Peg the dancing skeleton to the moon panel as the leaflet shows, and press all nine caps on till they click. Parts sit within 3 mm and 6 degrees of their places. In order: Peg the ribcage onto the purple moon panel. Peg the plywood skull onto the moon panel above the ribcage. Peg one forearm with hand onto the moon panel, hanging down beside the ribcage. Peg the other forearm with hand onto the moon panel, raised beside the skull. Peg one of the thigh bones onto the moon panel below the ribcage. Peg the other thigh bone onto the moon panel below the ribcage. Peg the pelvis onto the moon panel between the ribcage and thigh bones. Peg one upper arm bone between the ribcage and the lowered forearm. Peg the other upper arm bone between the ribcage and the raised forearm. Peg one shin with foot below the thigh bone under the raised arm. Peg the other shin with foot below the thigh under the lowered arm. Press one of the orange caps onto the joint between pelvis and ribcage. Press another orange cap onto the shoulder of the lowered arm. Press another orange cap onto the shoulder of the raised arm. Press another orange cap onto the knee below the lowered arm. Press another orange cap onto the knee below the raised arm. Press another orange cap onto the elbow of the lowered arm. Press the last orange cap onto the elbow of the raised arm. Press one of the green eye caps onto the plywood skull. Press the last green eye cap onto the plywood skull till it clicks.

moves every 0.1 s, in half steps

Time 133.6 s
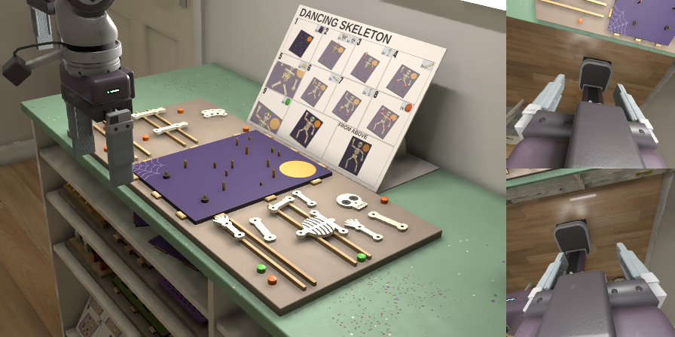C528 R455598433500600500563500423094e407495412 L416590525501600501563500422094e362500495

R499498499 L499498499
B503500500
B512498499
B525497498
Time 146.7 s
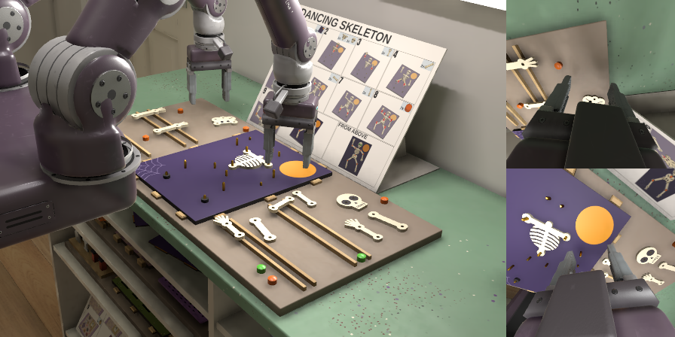C528 R521642523499600501599501487062e491530489 L476642610500600500595500531071e440542568

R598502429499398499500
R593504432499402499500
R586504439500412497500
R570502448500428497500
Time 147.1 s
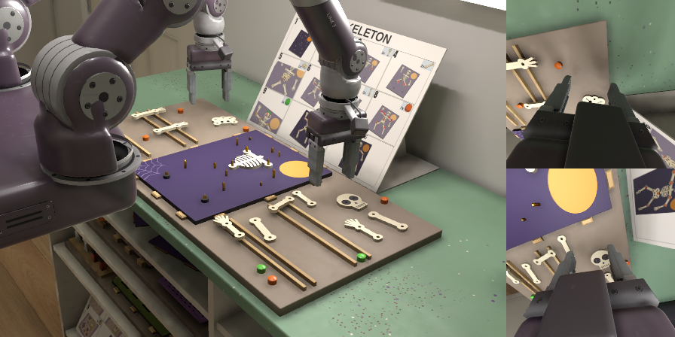C528 R539643512499600501588501547062e502533481 L476642610500600500595500531071e440542568

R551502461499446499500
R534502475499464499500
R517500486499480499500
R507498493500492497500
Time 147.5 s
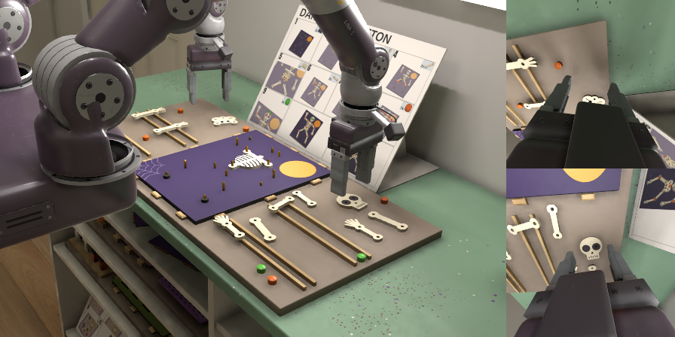C528 R547643506499600500570501571062e507535477 L476642610500600500595500531071e440542568

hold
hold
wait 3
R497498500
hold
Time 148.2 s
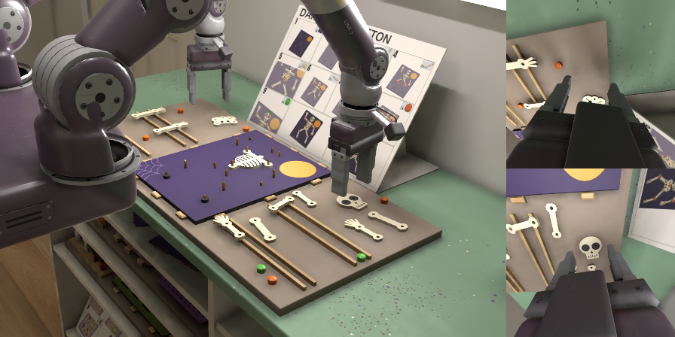C528 R547643506500600500570500571062e507535477 L476642610500600500595500531071e440542568

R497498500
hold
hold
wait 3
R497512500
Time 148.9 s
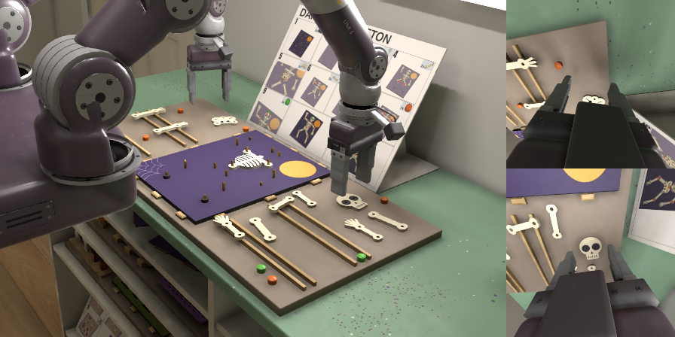C528 R547643506500600500570500571062e507535477 L476642610500600500595500531071e440542568

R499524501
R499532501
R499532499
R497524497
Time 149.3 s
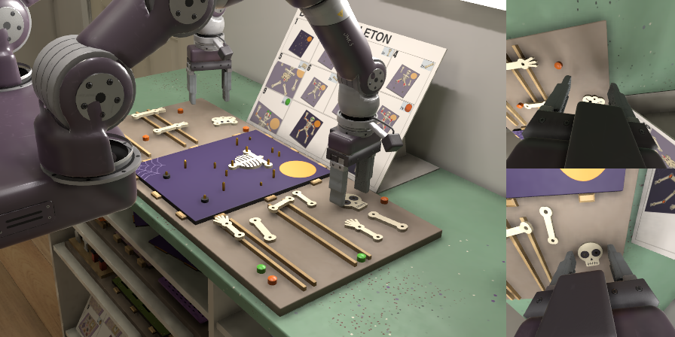C528 R547650506500600500570500571062e508540479 L476642610500600500595500531071e440542568

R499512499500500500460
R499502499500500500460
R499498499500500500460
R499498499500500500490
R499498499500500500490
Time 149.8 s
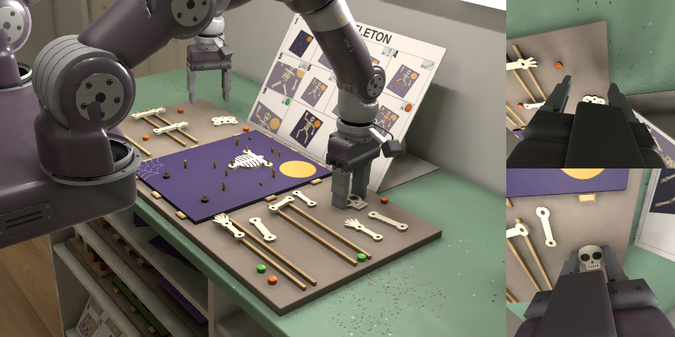C528 R547651506500600500570500571047e509541479 L476642610500600500595500531071e440542568

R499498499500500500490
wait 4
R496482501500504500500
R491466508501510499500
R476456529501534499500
